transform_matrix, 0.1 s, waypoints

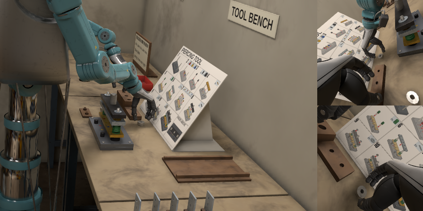R 479 -4 859, 0 0 -100, 100 9 0, 42, tips 15 19 124, 24 75 125, 7 76 125. L 447 175 933, 1 0 -100, -50 87 0, 42, tips 15 -18 124, 24 -75 125, 7 -75 125. Base. Camera -370 -1679 1520, 46 83 -31, 89 -44 12
right matrix: -0.085 0.996 -0.001 0.479 0.996 0.085 -0.003 -0.004 -0.003 -0.002 -1.000 0.859; gripper: 0.042; thumb: 0.015 0.019 0.124; index: 0.024 0.075 0.125; middle: 0.007 0.076 0.125
left matrix: -0.865 -0.501 0.006 0.447 -0.501 0.865 0.000 0.175 -0.005 -0.003 -1.000 0.933; gripper: 0.042; thumb: 0.015 -0.018 0.124; index: 0.024 -0.075 0.125; middle: 0.007 -0.075 0.125
base: 0.000 0.000 0.000

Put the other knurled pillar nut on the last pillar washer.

right matrix: -0.094 0.996 -0.001 0.480 0.996 0.094 -0.001 0.000 -0.001 -0.001 -1.000 0.843; gripper: 0.034; thumb: 0.015 0.024 0.124; index: 0.024 0.070 0.125; middle: 0.007 0.071 0.125
left matrix: -0.865 -0.501 0.006 0.447 -0.501 0.865 0.000 0.174 -0.005 -0.003 -1.000 0.934; index: 0.024 -0.076 0.125; middle: 0.007 -0.074 0.125
